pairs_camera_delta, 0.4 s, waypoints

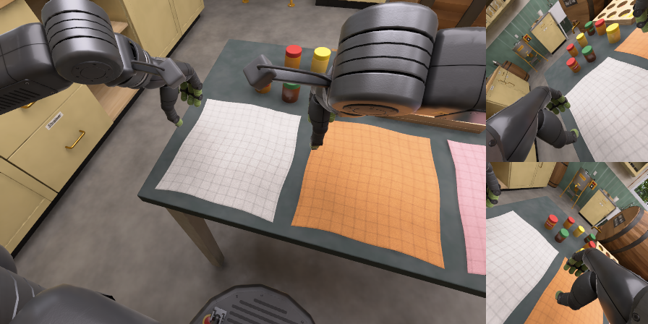R 126 -57 416, 6 56 83, 18 -82 54, 45, tips 15 17 124, 21 77 125, 4 77 125, -12 78 122, -28 80 109. L -115 -105 486, 5 55 83, -43 77 -48, 45, tips 15 -17 124, 21 -77 125, 4 -77 125, -12 -78 122, -28 -80 109. Base. Head 20 48. Camera 438, -5 -55 -83

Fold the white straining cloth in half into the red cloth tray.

R: position x=-40 y=+17 z=+47 rotation rx=-0.1 ry=-0.6 rz=-0.2 thumb thumb_x=+0 thumb_y=+0 thumb_z=+0 index index_x=+0 index_y=+0 index_z=+0 middle middle_x=+0 middle_y=+0 middle_z=+0 ring ring_x=+0 ring_y=+0 ring_z=+0 little little_x=+0 little_y=+1 little_z=+0 | L: position x=-6 y=+20 z=+28 rotation rx=-0.1 ry=+0.3 rz=+0.3 grip=+1 thumb thumb_x=+0 thumb_y=+0 thumb_z=+0 index index_x=+0 index_y=+0 index_z=+0 middle middle_x=+0 middle_y=+1 middle_z=+0 ring ring_x=+0 ring_y=+0 ring_z=+0 little little_x=+0 little_y=+0 little_z=-1 | head pan=-0.1 tilt=+0.0
